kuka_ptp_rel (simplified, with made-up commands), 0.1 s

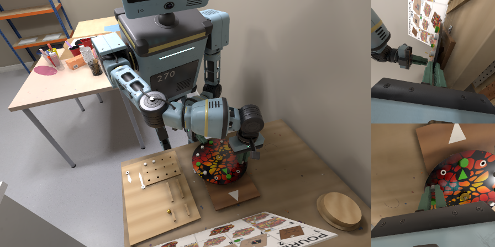R joints 102 -1 -85 54 -101 88 -111, 585 11 59, 1 -1 -100, -26 -97 0, 12. L joints 24 4 -64 104 -80 -61 -13, 413 -47 34, 100 -8 0, 0 -1 -100, 6. Torso joints 448. Base. Camera 873 -361 685, -65 33 -69, 51 85 -8

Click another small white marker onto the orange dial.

R: PTP_REL {A1 -0.14, A2 -0.09, A3 -0.08, A4 -0.26, A5 -0.07, A6 -0.18, A7 -0.16}
R: GRIP(0.0)
L: GRIP(0.0)
